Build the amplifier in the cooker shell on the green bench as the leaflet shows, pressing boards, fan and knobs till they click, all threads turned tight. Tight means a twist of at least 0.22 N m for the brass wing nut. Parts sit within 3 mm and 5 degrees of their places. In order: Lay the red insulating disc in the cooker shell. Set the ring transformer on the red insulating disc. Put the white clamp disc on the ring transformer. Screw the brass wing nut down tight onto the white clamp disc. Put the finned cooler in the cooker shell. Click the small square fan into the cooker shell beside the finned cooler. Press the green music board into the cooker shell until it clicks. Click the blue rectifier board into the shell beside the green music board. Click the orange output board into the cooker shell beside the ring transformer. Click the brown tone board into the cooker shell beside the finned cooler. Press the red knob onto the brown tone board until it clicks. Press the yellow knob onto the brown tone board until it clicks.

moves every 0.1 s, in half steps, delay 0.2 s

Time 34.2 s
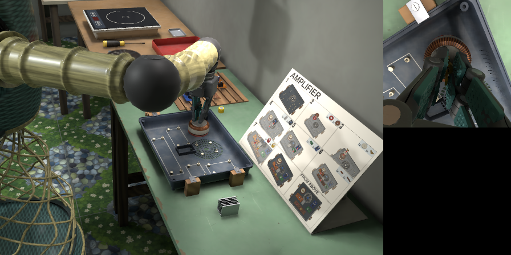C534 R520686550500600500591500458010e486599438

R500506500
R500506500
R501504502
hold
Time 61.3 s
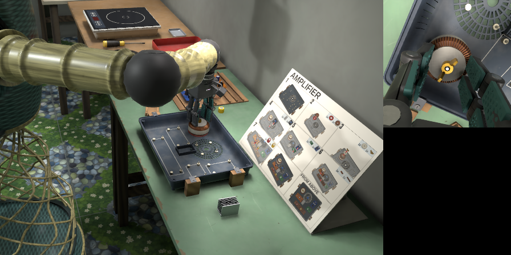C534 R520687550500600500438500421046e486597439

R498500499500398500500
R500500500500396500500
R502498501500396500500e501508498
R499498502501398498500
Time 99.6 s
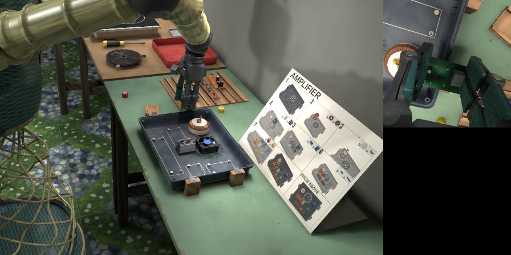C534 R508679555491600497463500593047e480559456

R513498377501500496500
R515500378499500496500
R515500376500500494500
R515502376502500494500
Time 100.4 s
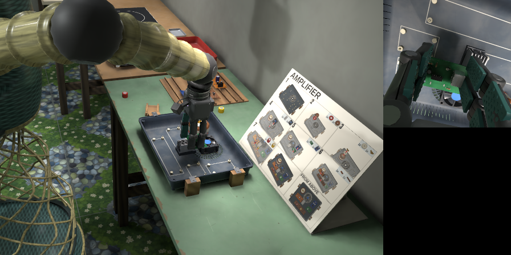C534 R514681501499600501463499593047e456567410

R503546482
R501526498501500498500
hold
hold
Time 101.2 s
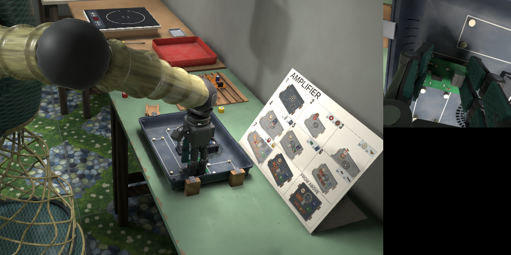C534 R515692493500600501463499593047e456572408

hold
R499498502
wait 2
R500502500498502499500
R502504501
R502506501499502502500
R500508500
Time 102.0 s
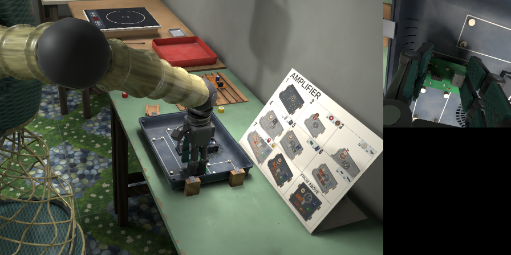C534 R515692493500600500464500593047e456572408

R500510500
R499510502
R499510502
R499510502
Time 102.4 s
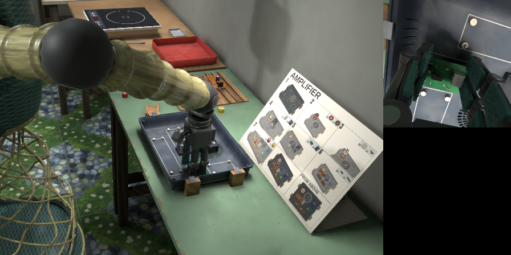C534 R515694493499600500464500593047e457573409

hold
R500504500500500500500
hold
hold
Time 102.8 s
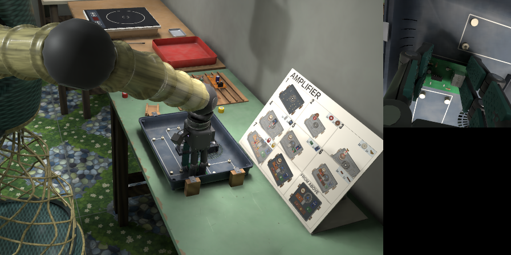C534 R515695493500600500464500593047e458573409

R500508500
R500514500
R500518500
R500522500
R500528500
R500530500
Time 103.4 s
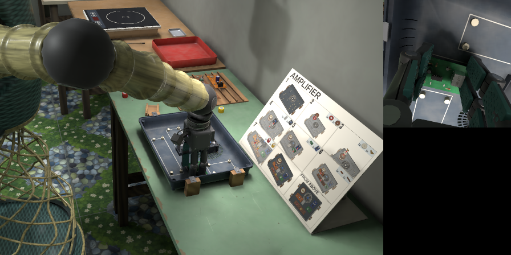C534 R515696493501600500464500593047e458573409

R500530500
hold
hold
R500524500
R500518500
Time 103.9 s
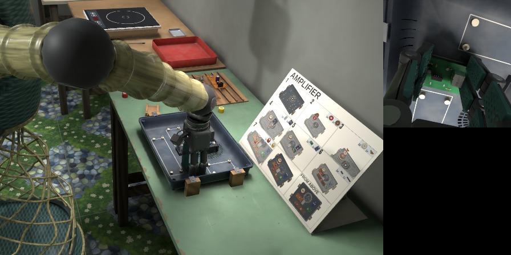C534 R515696493501600500464501593047e458573409

R500512500
R500508500
R499502502
R499496502
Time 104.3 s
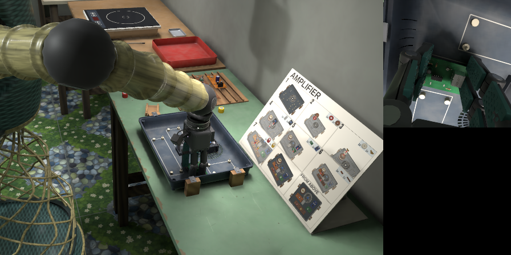C534 R515696493500600499464501593047e458573409

hold
hold
R499496502500500500510
R499498502500500500507
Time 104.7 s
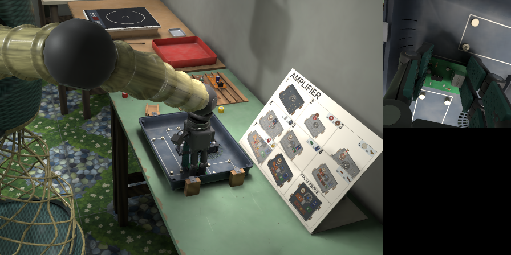C534 R515696493500600499464501593047e458573410

hold
hold
hold
hold
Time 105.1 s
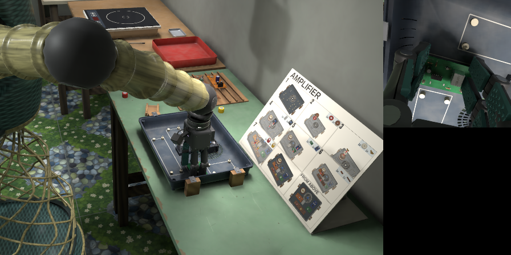C534 R515695493500600499464501593054e458573410

hold
R499478502
R500454508500498500500
R497436532500490500500
R496432561500480500500
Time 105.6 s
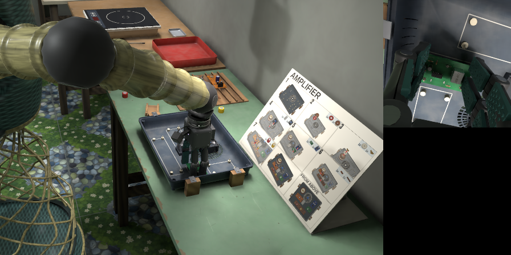C534 R515691493500600500464500593054e456571409

R498450591500470500500
R497474611500462500494
R496492621500456500500
R495500623500454500500
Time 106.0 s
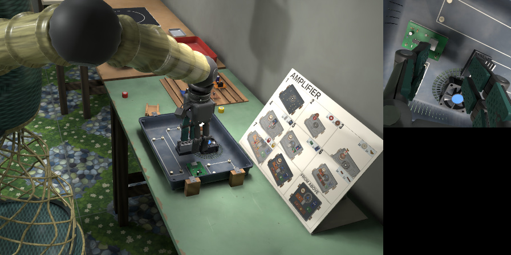C534 R515680512500600500445500583052e463564420

R496500621502450501500
R495500623502448501500
R495502623502446501500
R495502623502446501500
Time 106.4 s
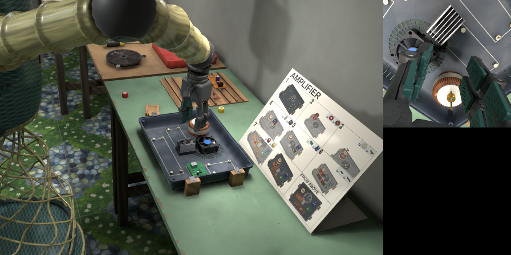C534 R514680538500600499418500558048e475562442

R496500621502446501500
R496500621502446501500
R496500621502448499500
R495500623501450498500
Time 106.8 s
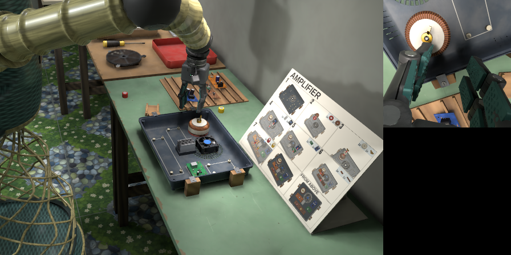C534 R513680565499600499402499520048e485564463

R495500623501452498500
R496502621502456501500
R497502611502462501500
R498504597502470499500
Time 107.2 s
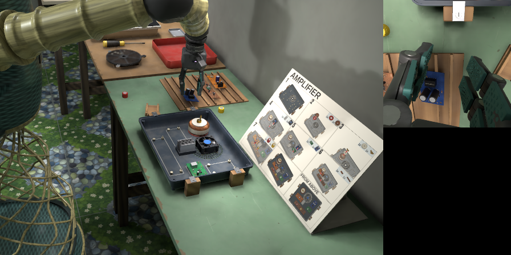C534 R512680592499600499401499484048e491569486

R498514568502480499500
R500520539501488498500
R502516515
hold
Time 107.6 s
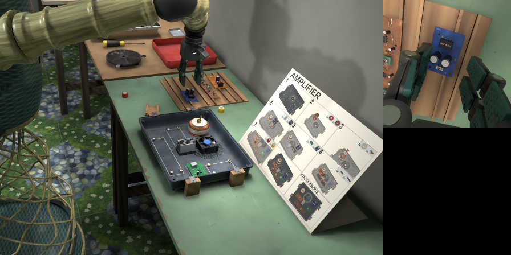C534 R511683608499600499405499467048e493574500

R498500499502500501500
R498500499
hold
hold
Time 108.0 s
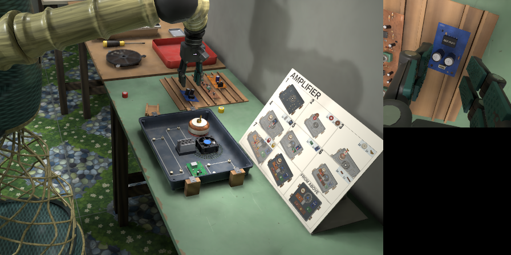C534 R511683608499600500406499467048e493575501

hold
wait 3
R502502501498500506500
R506506502495500511500
R509510505494500515500
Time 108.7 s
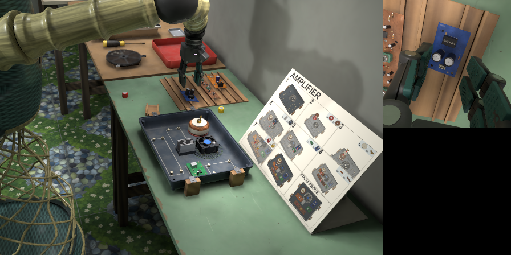C534 R511683608499600500406499467048e494576501

R509510505493500519500
R507510504493500519500
R506514502493500517500
R502530501495500511500
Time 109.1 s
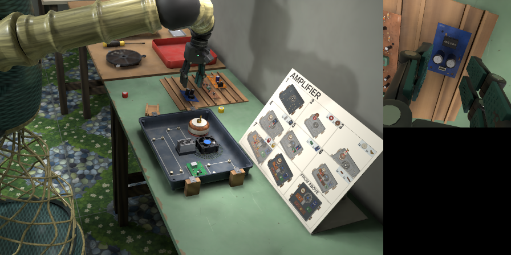C534 R513685609486599495407485467048e496583504

R496544499498500506500
R494540498499500502500
R494528498
R496514499
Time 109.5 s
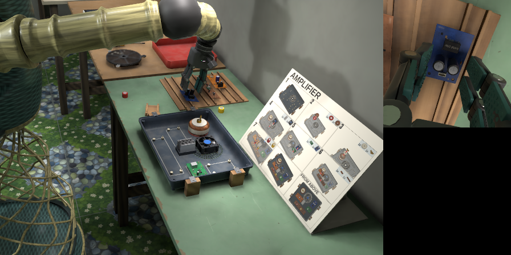C534 R513692609479597492408477468048e497589506

R498504499500500500478
hold
hold
hold
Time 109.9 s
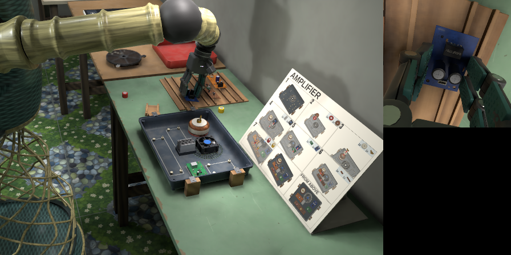C534 R512695609479597492408477468031e497590507

hold
R500500500500500500494
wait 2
R500476500
R502452494
R505430472501510498500
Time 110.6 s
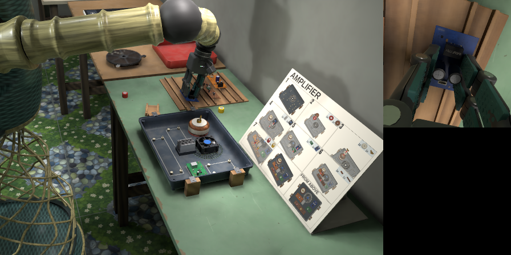C534 R512694608479597492408477468031e497589506

R511428445501520498500
R521444415501530496500
R528472391501538496500
R528490381501544496500
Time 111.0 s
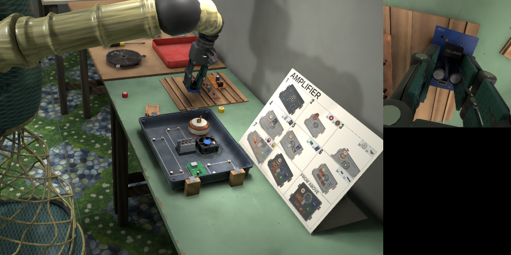C534 R516679594481598496403481484031e495579492

R528496381500548494500
R528500381498552493500
R530498384498554493500
R530498382498554493500
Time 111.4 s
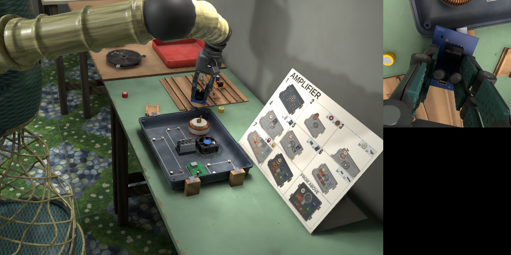C534 R521679571485599502403485516031e490574467

R528500381496554493500
R528500381494556492500
R530498382494554492500
R530498382493552494500e455480428
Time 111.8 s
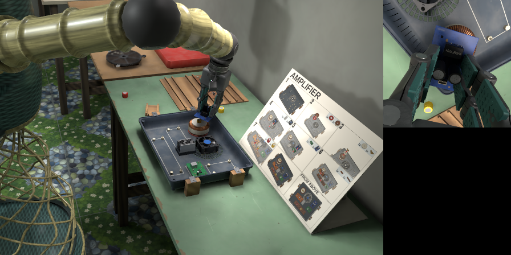C534 R528679545492600505417491555031e481570446

R528500381493550496500e458484435
R528502383493548496500e459492437
R529510386493542496500e462500442
R524532403495536496500e476510458
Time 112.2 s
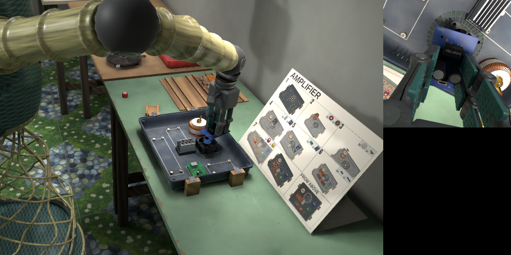C534 R534679519498600504444496583031e472567430

R518550426494528498500
R512554458496516499500
R504544485498508499500
R501524498
